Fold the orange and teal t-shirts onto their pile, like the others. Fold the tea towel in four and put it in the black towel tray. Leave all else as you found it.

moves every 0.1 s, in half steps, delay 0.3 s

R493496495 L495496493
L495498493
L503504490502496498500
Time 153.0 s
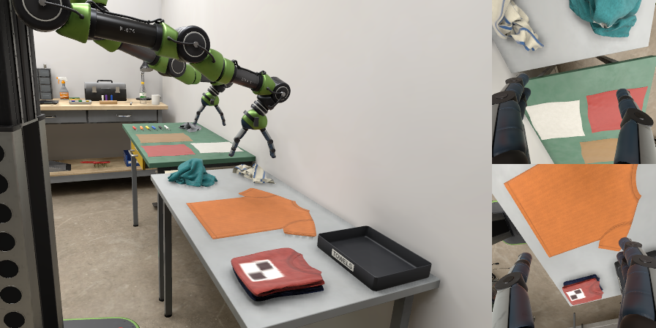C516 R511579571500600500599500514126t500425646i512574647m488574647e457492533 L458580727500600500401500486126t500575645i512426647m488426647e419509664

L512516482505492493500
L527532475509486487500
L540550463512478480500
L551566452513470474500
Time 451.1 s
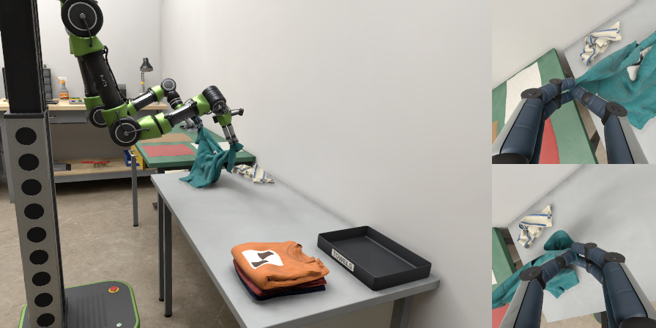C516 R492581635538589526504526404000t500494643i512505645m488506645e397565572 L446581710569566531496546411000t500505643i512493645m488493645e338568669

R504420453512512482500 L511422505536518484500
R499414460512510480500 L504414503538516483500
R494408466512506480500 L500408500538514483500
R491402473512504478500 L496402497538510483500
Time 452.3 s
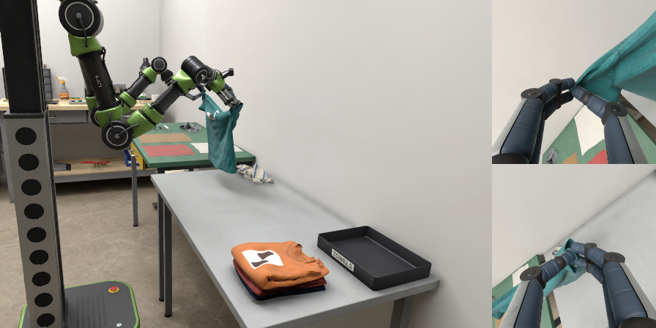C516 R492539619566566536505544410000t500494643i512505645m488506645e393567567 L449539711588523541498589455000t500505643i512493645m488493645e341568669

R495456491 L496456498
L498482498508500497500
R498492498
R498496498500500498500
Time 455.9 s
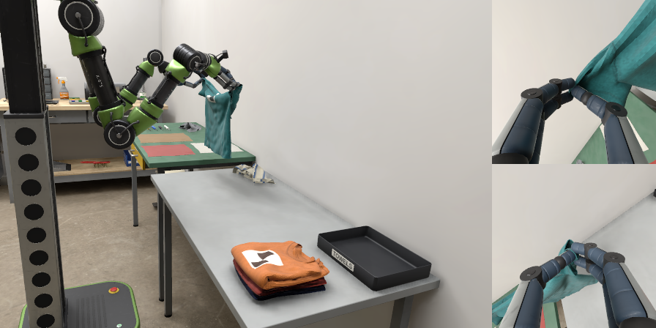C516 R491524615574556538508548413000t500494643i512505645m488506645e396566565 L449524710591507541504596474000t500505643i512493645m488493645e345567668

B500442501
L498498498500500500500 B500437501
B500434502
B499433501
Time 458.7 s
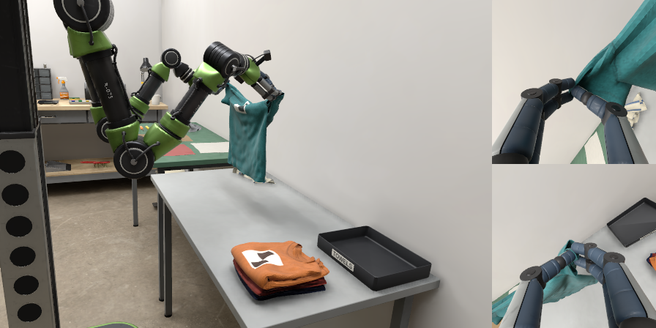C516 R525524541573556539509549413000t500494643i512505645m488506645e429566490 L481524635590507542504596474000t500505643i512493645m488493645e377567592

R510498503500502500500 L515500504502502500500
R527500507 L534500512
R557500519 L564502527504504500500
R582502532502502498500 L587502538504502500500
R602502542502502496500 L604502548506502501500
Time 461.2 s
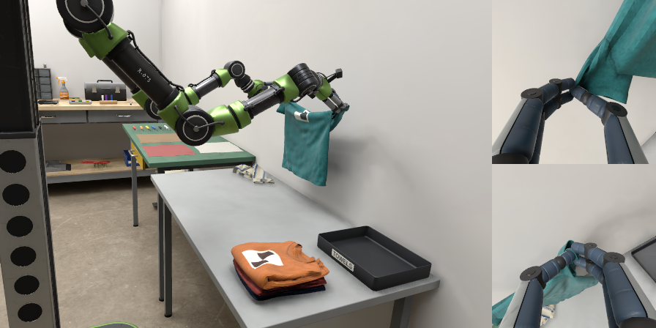C516 R583534565576553539509550414000t500494643i512505645m488506645e465545503 L539534662591510541497599483000t500505643i512493645m488493645e416546610

R498498500
hold
hold
hold
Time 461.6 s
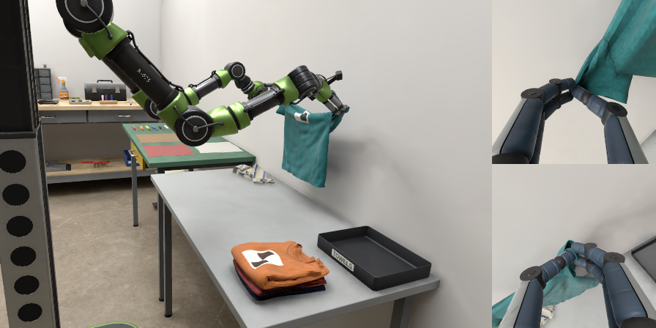C516 R583535564576553539509550414000t500494643i512505645m488506645e465545503 L540535662591510541496599483000t500505643i512493645m488493645e416546610

hold
hold
hold
hold
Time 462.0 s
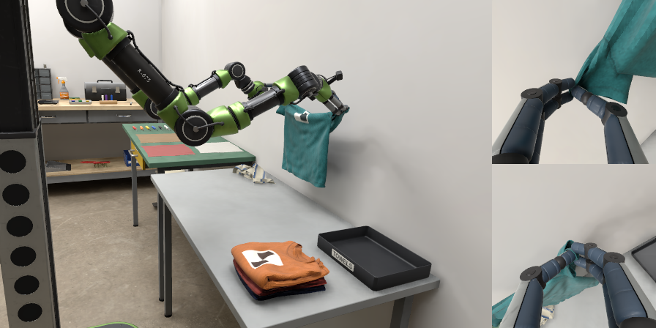C516 R583535565576553539509550414000t500494643i512505645m488506645e465545503 L540535662591511541496599483000t500505643i512493645m488493645e417546610

hold
hold
hold
hold
hold
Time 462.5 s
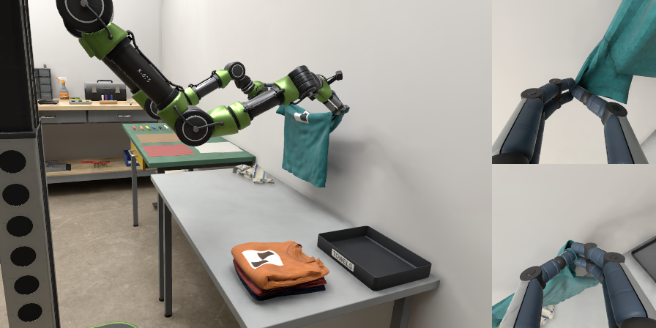C516 R583535565576553539509550414000t500494643i512505645m488506645e465545503 L540535662591510541496599483000t500505643i512493645m488493645e417546610

R498530500497498504500 L500530500498500504500
R500564500493498511500 L500564500497500510500
R502594502492498517500 L502594502498502514500
R504606502492498519500 L502606502496502517500
R504608502492498519500 L502610502496502517500
R502608500492498519500 L500610500496500519500
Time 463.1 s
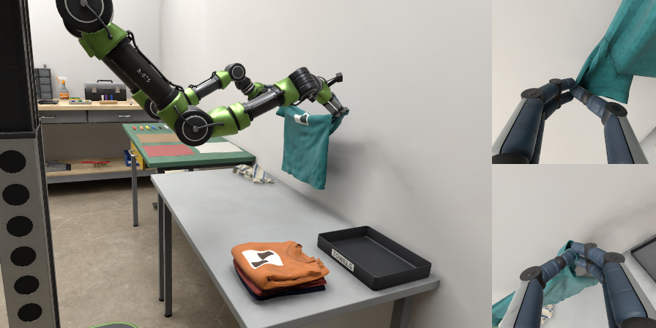C516 R583538565574555538509549413000t500494643i512505645m488506645e465545503 L540539662591512541494598483000t500505643i512493645m488493645e416546610

R492602497490498519500 L490604497498500518500
R477594491490498519500 L477594491498502520500
R449582476492498519500 L447582478500502520500
R421574463492500519500 L419574465501504522500
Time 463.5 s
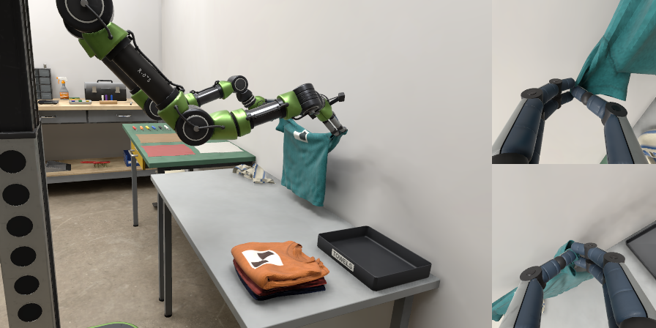C516 R584556565568564537505546411000t500494643i512505645m488506645e466545503 L541556662589521540486597481000t500505643i512493645m488493645e416547609

R404572455492500519500 L402570459503504524500
R398572454490498519500 L396572456503506526500
R400576456490498519500 L398574456503506526500
R402578455490498521500 L400578458503506526500
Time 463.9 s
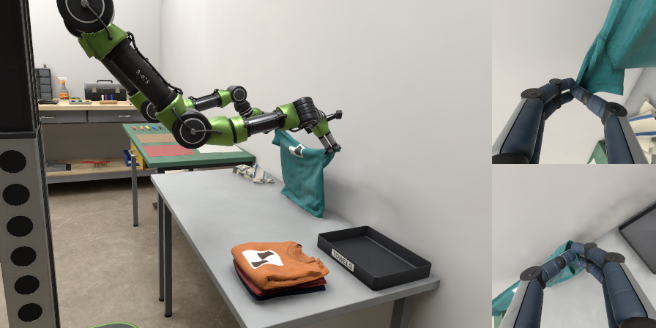C516 R579570562561572534501542409000t500494643i512505645m488506645e462548502 L535570660587531539475595481000t500505643i512493645m488493645e412550607

R404580457490498521500 L402580457501506526500
R404580455490498521500 L402580457501506526500
R402580455490498521500 L402580457503506526500
R400580456490498521500 L400578458503506526500
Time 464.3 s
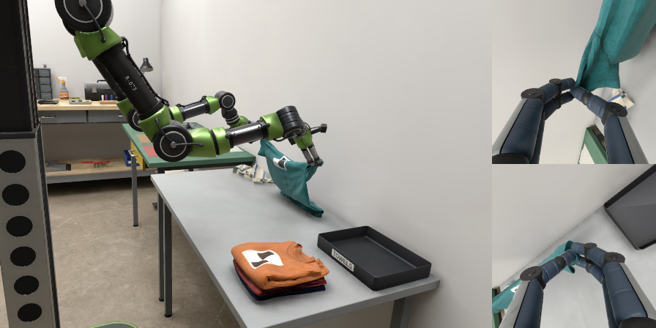C516 R563582555553579531498538407000t500494643i512505645m488506645e451556497 L519582653583542537462591483000t500505643i512493645m488493645e401558602

R398578454490498521500 L398578456503508528500
R396578454491498523500 L396578454501510528500
R394578452489498525500 L392578454502510530500
R394578452489498525500 L392578454502510530500
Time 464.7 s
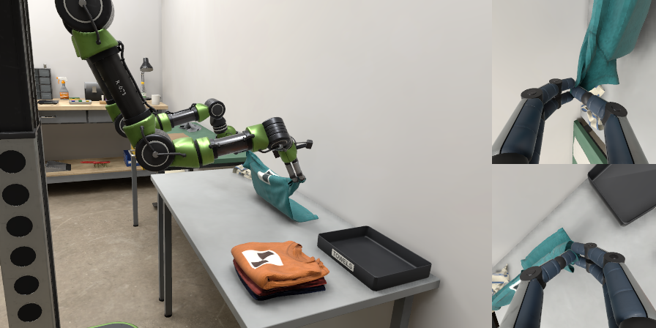C516 R548594549543586527495533406000t500495643i512505645m488506645e440562493 L504595647578552534449585486000t500505643i512493645m488493645e390563597

R393580450489498525500 L392576454502510530500
R393576450491498523500 L392576454501512528500
R400568454490498519500 L398566456501512526500
R406556457492498517500 L404556459501510524500
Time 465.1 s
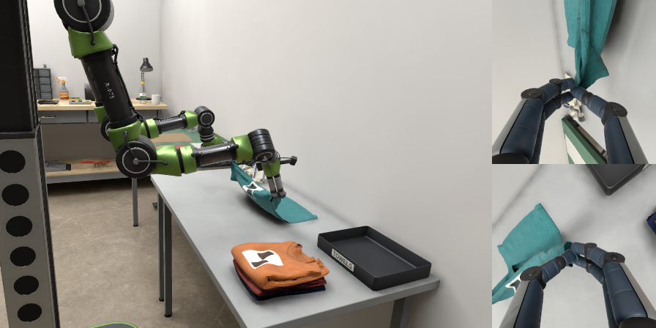C516 R532607541532592523492527404000t500495643i512505645m488506645e429566490 L488607640571563531436576490000t500505643i512493645m488493645e380567592

R411548460494498515500 L411546460501510522500
R415542462493498513500 L413542464501510522500
R415542462493498513500 L415540464499510522500
R417538464493498513500 L417538466499510522500
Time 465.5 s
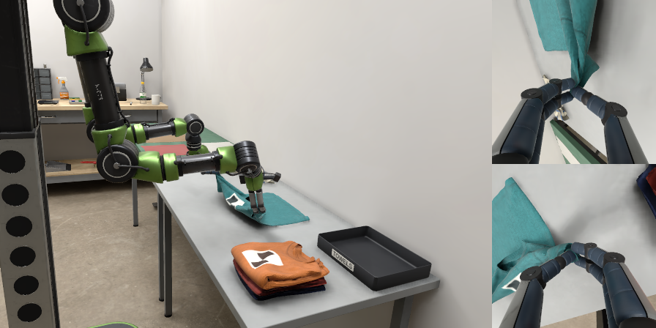C516 R518617535522596519491522403000t500495643i512505645m488506645e418568487 L474617634564572528426568494000t500505643i512493645m488493645e369569588

R423534465495498513500 L424534467498510520500
R432528468495500513500 L430528470500510520500
R438524471495500513500 L436524473500510518500
R442522473493500513500 L441520477500510518500
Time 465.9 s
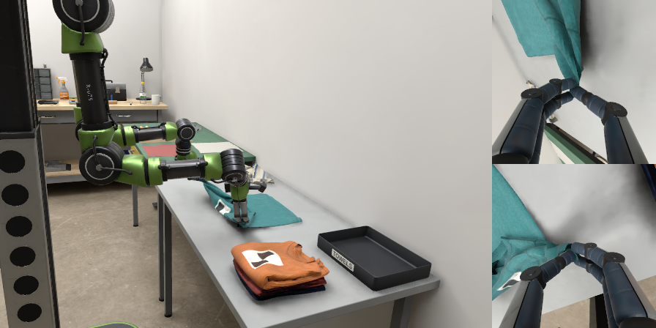C516 R503625528515598516490517402000t500495643i512505645m488506645e409569485 L459625627555580524418557498000t500505643i512493645m488493645e361569585

R457516481 L458514483
L475508489
hold
hold
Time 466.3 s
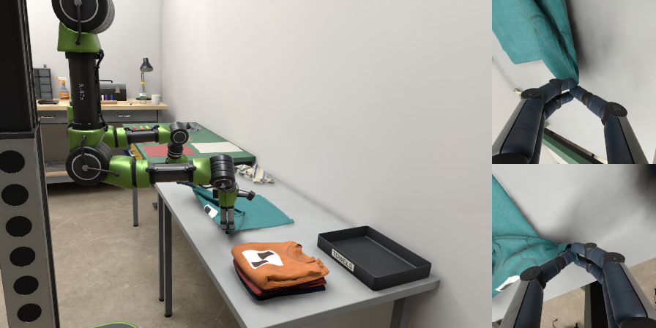C516 R493629523508599513489514402000t500495643i512505645m488506645e402569483 L449629623548585522413549503000t500505643i512493645m488493645e355569583

hold
hold
hold
hold
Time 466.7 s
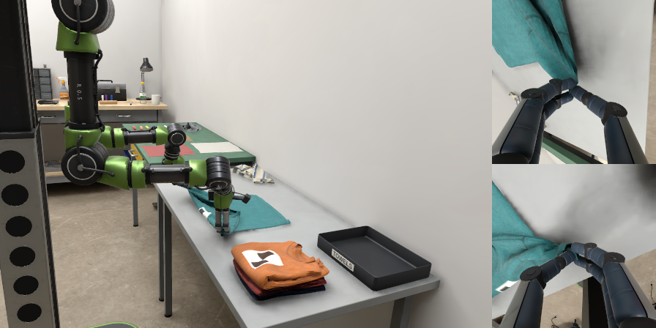C516 R490630522506599512489512401000t500495643i512505645m488506645e400569483 L446631621546586521411546504000t500505643i512493645m488493645e354569583

R496508497500498502500 L494510499498502504500
R493520495 L492520499497502506500
R491530493498498504500 L490528497495500511500
R491532493498500504500 L490530497495500511500
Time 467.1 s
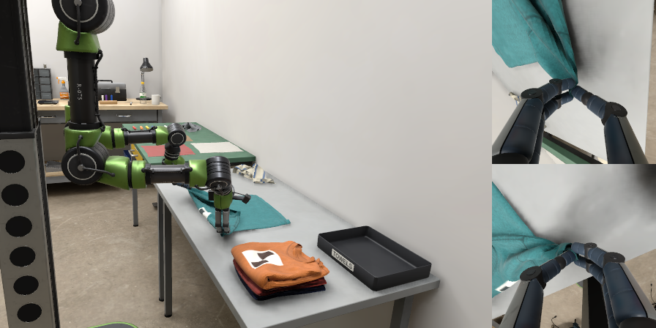C516 R490630522506599512489512401000t500495643i512505645m488506645e400569483 L446631621546587521411546504000t500505643i512493645m488493645e354569583

R491524493t500504498i500496498m500495498 L488524497t500496498i500505498m500505498
R493516491498500502500t500497501i500503500m500502500 L486516498t500504501i500498500m500498500
R495508489t500489502i500511501m500509501 L484506500t500512502i500492501m500492501
R494504485t500490503i500509502m500508501 L480500498t500510503m500493501
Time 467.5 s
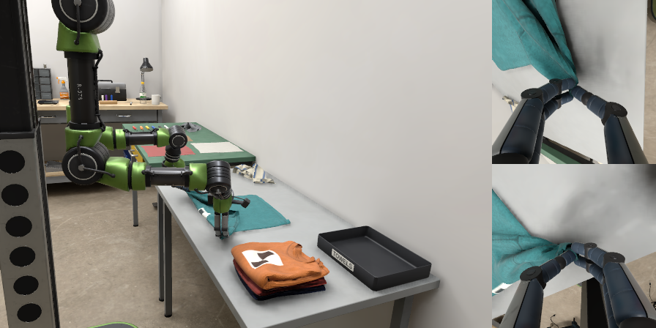C516 R489634521504599511490512401000t500495643i512505645m488506645e401569483 L445634621542589519409542504000t500505643i512493645m488493645e355569583

R496502482t500488502i500512501m500511501 L478498499t500512502i500490501m500490501
R495500478t500494501i500506501m500506501 L476496499t500506501i500495501m500494501
R495498474t500494500i500507500m500507500 L474494499t500507500i500493500m500493500
R495496472 L470492500t500503500i500496500m500496500
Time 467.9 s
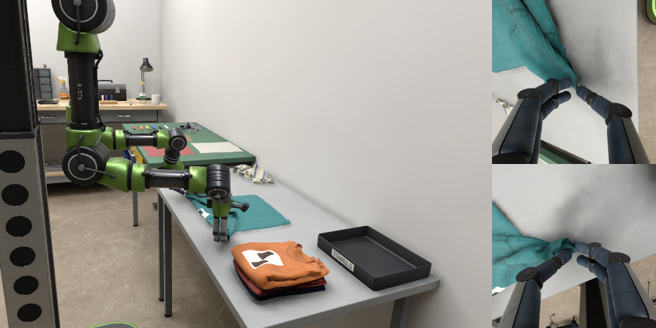C516 R488636520503599511490511401008t500486644i512512646m488512646e401569483 L442636621540590518409540504009t500514645i512487646m488487646e355569583

R493484473t500497500 L468484500500496498500t500503500i500496500m500497500
R493470475 L470470500499494494500m500498500
R492446485 L478452499499490490500
R496426497500500498500 L488434497500490484500
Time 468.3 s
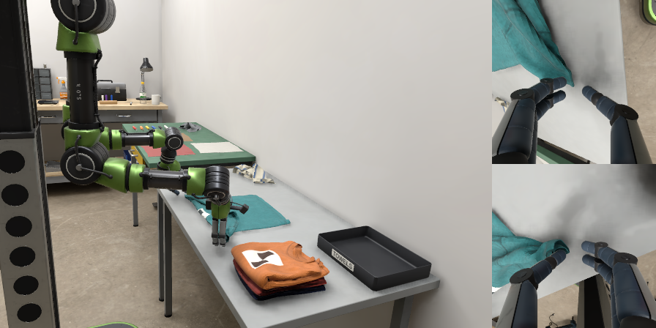C516 R488636516503599511490511401024t500479645i512520647m488520646e400569483 L439636621540590518409540504025t500522645i512480646m488480646e351569581

R497412506502500498500 L498420496502488480500
R497412512502500498500 L500418496503488477500
R497434510 L502438496
L500464496
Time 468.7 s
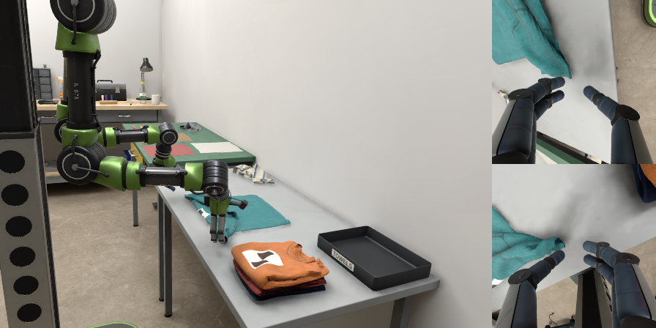C516 R487630513503599511490511401027t500477645i512522646m488522646e398569483 L435630621544588519410544500028t500523646i512478647m488478647e346568579

L500484498
hold
hold
hold
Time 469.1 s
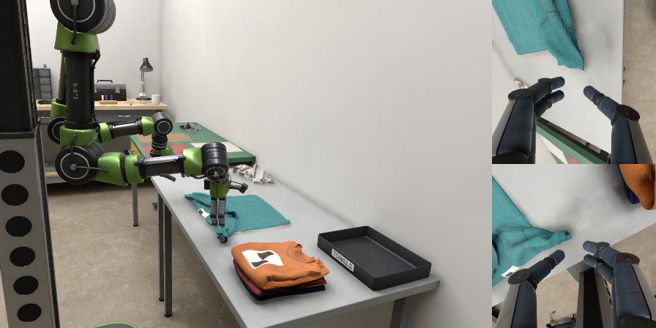C516 R487619515504599511490512401027t500477645i512522646m488522646e397569483 L436619620550583523415553496028t500523646i512478647m488478647e342567578

R501500512500490498500 L511500491492490499500t500501500i500499500m500499500
R503502524498478496500 L524502481483478496500
R506504534497468494500 L537502473477468497500
R507506539497462494500 L543504471475464495500
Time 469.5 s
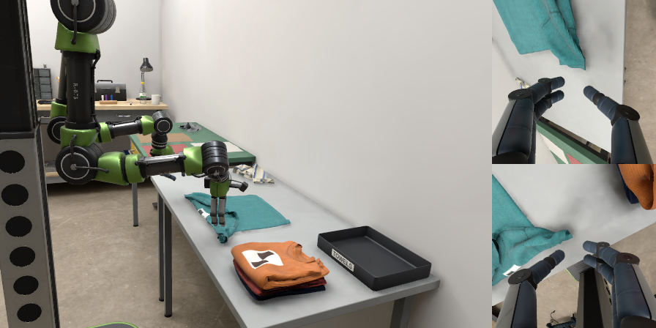C516 R487618515504599511490512401027t500477645i512522646m488522646e397569483 L436619620551583523415553496028t500523646i512478647m488478647e342567578

R509506541497462494500 L543502471473462497500
R507506541498460496500 L543502471473462495500
R507504541498460496500 L543502469473462495500
R505504540498460496500 L543502469473462495500
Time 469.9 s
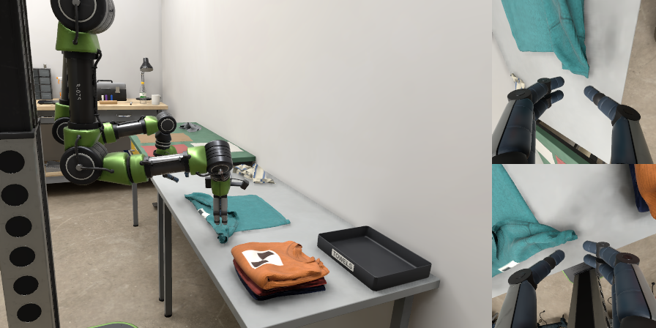C516 R488619519505599511503511401027t500477645i512522646m488522646e401569483 L440619617549584522418553480030t500524646i512477647m488477647e346568580

R505504542498462496500 L543504469473464495500
R507506539498462496500 L541504471473464497500
R509506539498462496500 L539504471474464503500
R508508537498462496500 L535506470475464509500
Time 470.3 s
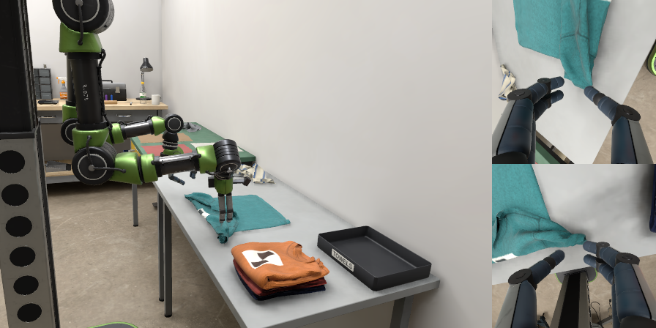C516 R489620526505599510524509403027t500477645i512522646m488522646e407569484 L447620612547586520426551456030t500524646i512477647m488477647e352569582

R510508537498462496500 L533506470476464515500
R510508535498464496500 L530508468476464517500
R510508535498464498500 L531506470476464519500
R510508535498464498500 L529506470476464519500
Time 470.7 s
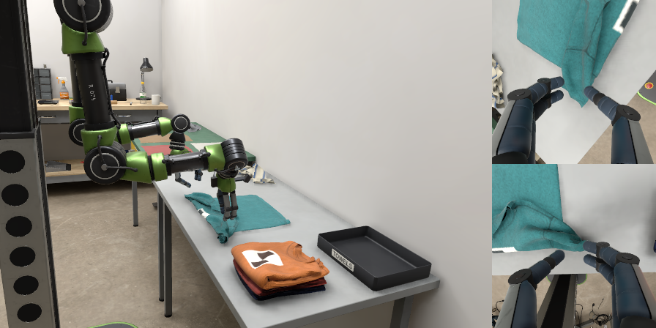C516 R491621532505599509544506410027t500477645i512522646m488522646e413569486 L453621608543589517436543436030t500524646i512477647m488477647e359569584

R510508535498462498500 L529508470476464519500
R510508535498462496500 L528508468476464519500
R510510535498462496500 L530508468476464519500
R510510535498464496500 L531506470476464519500
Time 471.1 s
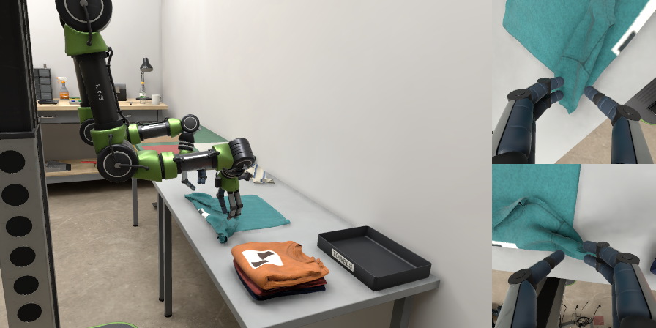C516 R493623537505599509560504420027t500477645i512522646m488522646e419568489 L458622603531594513447528420030t500524646i512477647m488477647e367569587

R510508537498464498500 L529508470476464519500
R510510533496466498500 L527508473476466517500
R507520525498474498500 L520516480483474512500
R504532514 L511526489
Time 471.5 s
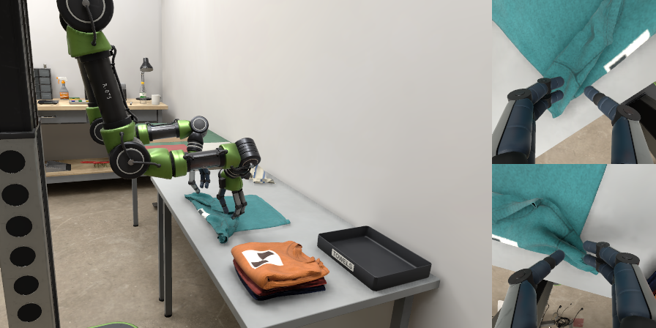C516 R494625543505600508575502434027t500477645i512522646m488522646e425567492 L463624598519598506461513409030t500524646i512477647m488477647e375568589

R498542504 L503532496
R498542502 L498534498498498500500
R498530500 L498526498
hold
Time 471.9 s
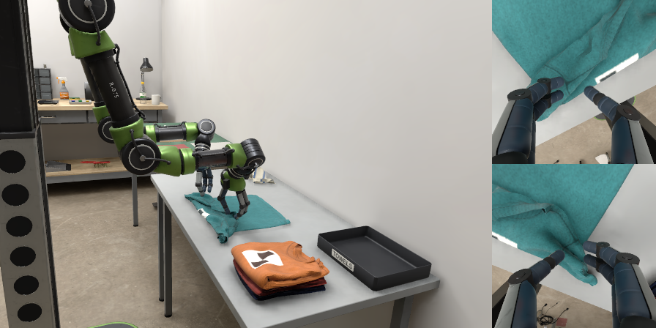C516 R496628547504600508584501446027t500477645i512522646m488522646e431565496 L466626595511599498475501403030t500524646i512477647m488477647e381567590

hold
R498502498
hold
hold
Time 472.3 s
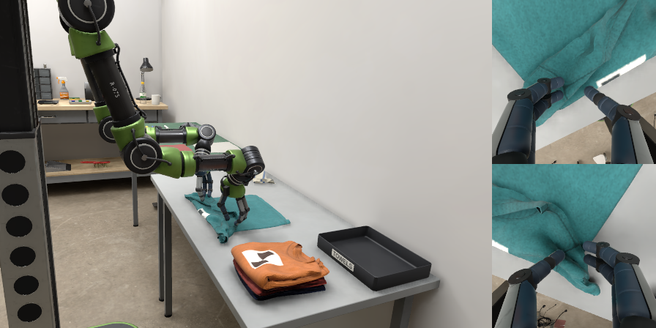C516 R496633547504600508585501447027t500477645i512522646m488522646e431565496 L466631595510599497476500403030t500524646i512477647m488477647e382567590

hold
R500504500t500498500i500502500m500502500 L498506500t500502500i500498500m500499500
R500512498 L498514498
R500518498t500498500i500502500m500502500 L498520498i500499500m500499500
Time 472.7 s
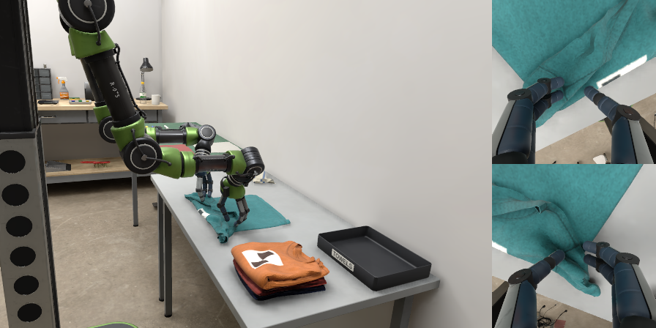C516 R496633547504600508585501447027t500477645i512522646m488522646e431565496 L466631595511599497476500403030t500524646i512477647m488477647e381567590

R500520498 L498522498m500499500
R500520498 L498522498
R500520498 L498522498t500499500m500501500
R498516498t500504499i500497499m500497499 L498516498t500496499i500503499m500503499
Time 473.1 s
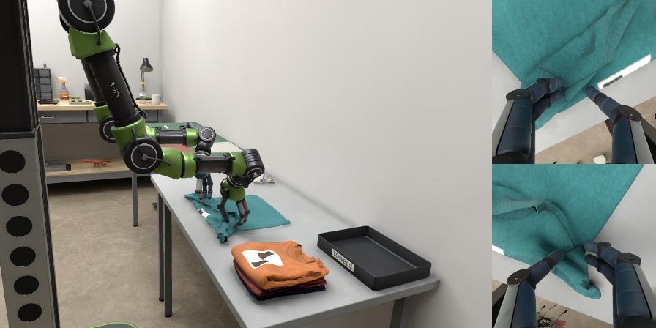C516 R496635547504600508585501447031t500475645i512524647m488524646e432565497 L466633594511599497476500403033t500526646i512476647m488476647e382567590

R496508500t500503500i500497500m500497500 L498510496t500496500i500504500m500503500
R494502503t500502500i500498500m500499500 Lt500497499i500503499m500502499
R492500503t500505498i500496499m500496499 L498500496t500493498i500506499m500506499
R490500503t500504500i500496500m500496500 Lt500488495i500509497m500510497
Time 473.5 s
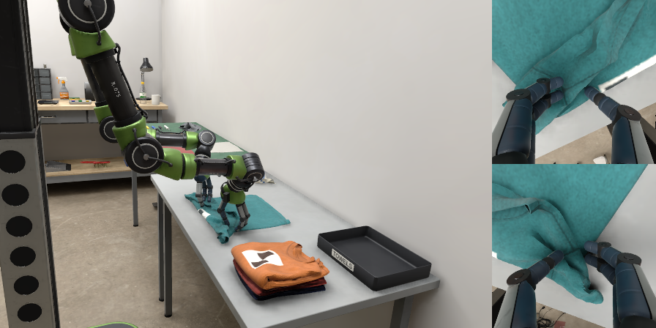C516 R496638547504600508585501447028t500477645i512523646m488523646e432564497 L466636594511599497476500403030t500524645i512477646m488477646e382567591

R490500503t500503501 L498498496
R490498503i500497501m500497501 L498498496t500492497i500507498m500507498
R492498503t500503501i500496501m500496501 L497498494t500496500
R492498503t500504500i500495500m500496500 L497498492t500497500i500503500m500503500
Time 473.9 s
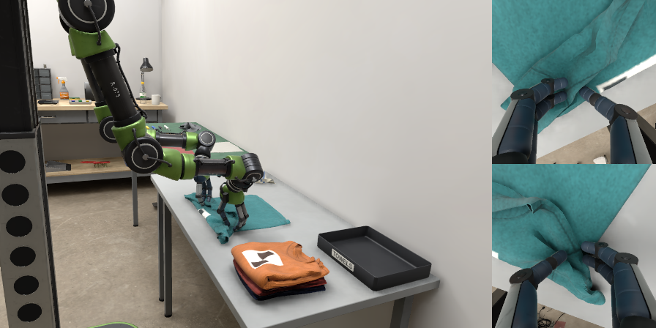C516 R495639548504600508585501447020t500481644i512519646m488519646e432565497 L466637594511599497476500403013t500514642i512484644m488485644e382567590

R492500503t500505500i500494500m500495500 L497500492t500497500i500503500m500503500
R492500503t500501500i500498500m500498500 L495500493t500497500i500503500m500503500
R492498503t500506498i500495498m500495498 L495500493t500497500i500503500m500504500
R494498503t500510496i500492497m500491497 Lt500497500i500503500
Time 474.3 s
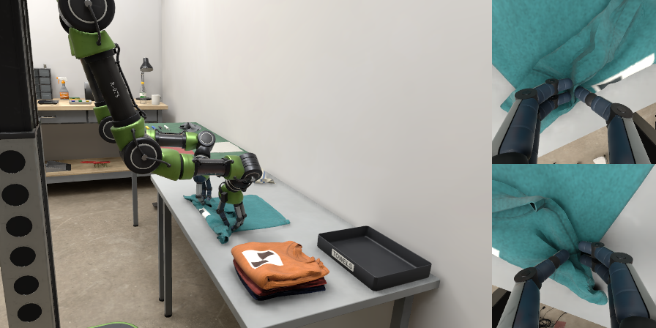C516 R494639548504600508585501447012t500485645i512514647m488515647e431565497 L466637593511599497476500403002t500509641i512489643m488490644e382567590

Rt500512495i500490496m500490496 Lt500496499i500504499m500504499
Lt500495499i500505499m500505499
Rt500507497i500494498m500494498 Lt500495498
Li500506498
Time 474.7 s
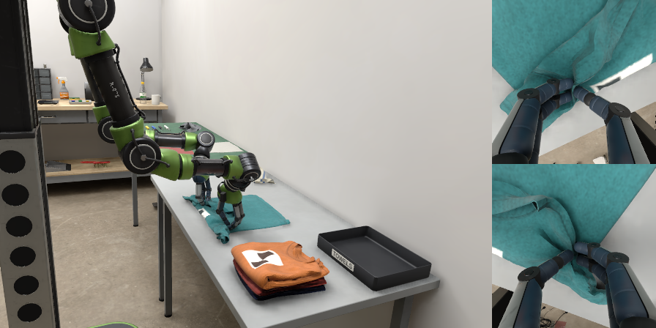C516 R494639549504600508585501447000t500493643i512508645m488508645e431565497 L466637592511599497476500403000t500508642i512490644m488491644e381567590

Lt500494498m500505498
hold
Li500505498
Lm500506498
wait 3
Li500506499
hold
Li500506498
Lt500493497
hold
Lm500506497
R498496500 L498496498
R496484498502498496500 L496484500502500496500
R494470499503498492500 L492472501503500494500m500506498
R492458497503496490500 L490460501503500492500
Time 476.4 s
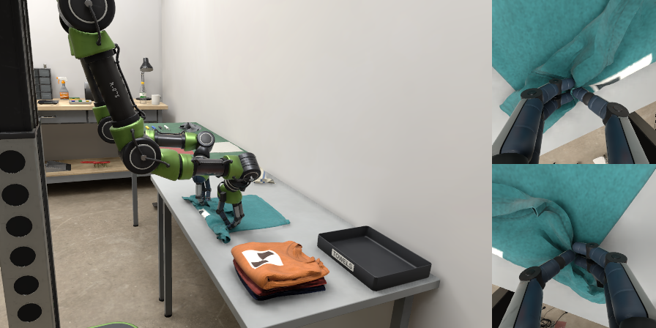C516 R494639549504600508585501447000t500493643i512507645m488507645e430565497 L466637592511599497476500403000t500506643i512493645m488493645e381567590

R490452497505496489500 L488456501505500491500
R490450499505496487500 L488454501505498489500
R490452499505498487500i500494498 L488456503
R492464499503498492500 L492466503503500494500
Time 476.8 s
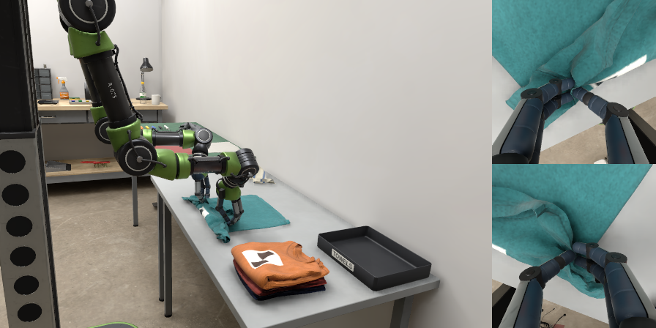C516 R493634549508599509585498448000t500493643i512507645m488507645e428566495 L465633592514599499476502403000t500506643i512493645m488493645e378567589

L496480500502500496500
Rt500507497m500494498 L498492500
hold
hold
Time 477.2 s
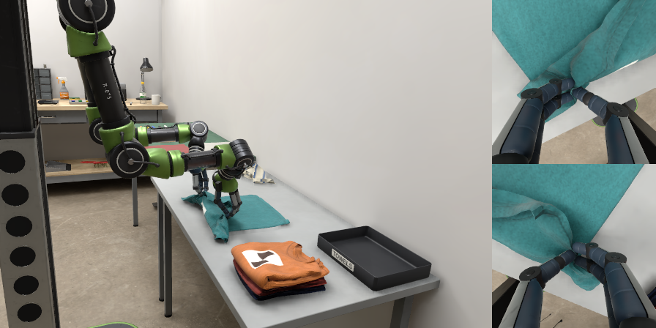C516 R492628548513598511586494449000t500493643i512506645m488507645e423567493 L464627593518598501477505403000t500506643i512493645m488493645e374568588

hold
hold
hold
Ri500494497
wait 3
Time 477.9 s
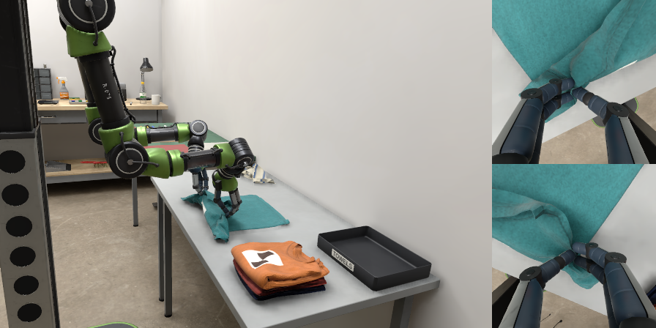C516 R492627548513598512586494449000t500493643i512506645m488507645e423567493 L464626593519598501477505403000t500506643i512493645m488493645e373568588

R502480498503498492500 L499488506503500494500
R504460498506498485500 L497476512507500487500
R504444498508496479500 L496466519508502483500
R504436498509496475500 L494464521510502481500
R504434498509494475500 L495462523510502481500
R506434497509494475500 L495464523512500478500
R506436497509496475500 L496462521512502478500
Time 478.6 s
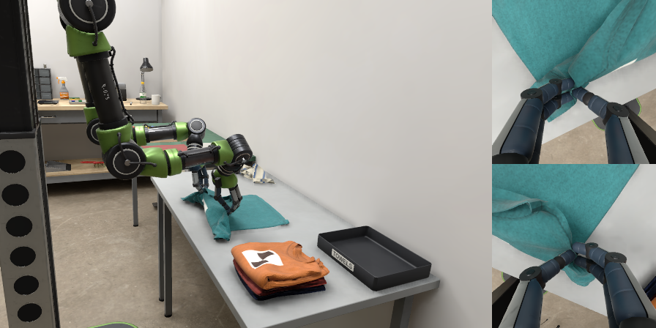C516 R493623548519597514586490450000t500493643i512506645m488507645e420568492 L464624594523597503477508403000t500506643i512493645m488493645e371569587

R505436495509496475500 L496464521512502478500
R505438495509498475500 L500466520510500483500
R505442495509498477500 L502472518506500485500
R504460498506500483500 L504480514
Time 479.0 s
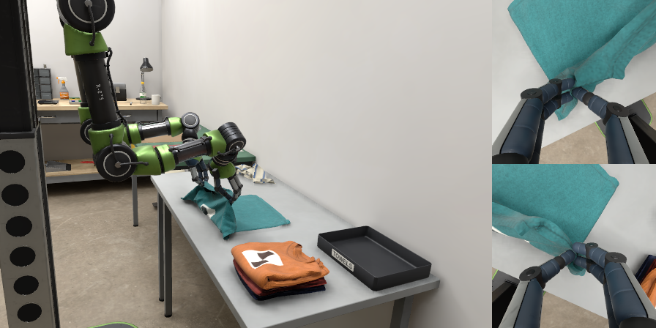C516 R494613548531593519586481452000t500493643i512506645m488507645e416569489 L463618598534594508478516404000t500506643i512493645m488493645e366569586

L501490508
R502490500 L500496502502500498500
hold
hold
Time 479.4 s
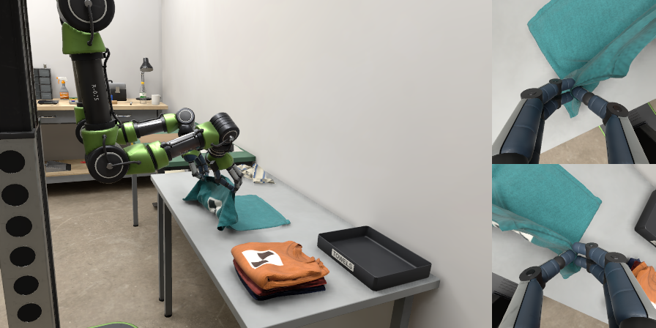C516 R495604548542587524583473452000t500493643i512506645m488507645e411569487 L464613601542590512479522405000t500506643i512493645m488493645e363569585

R498498498
hold
L498498500
hold
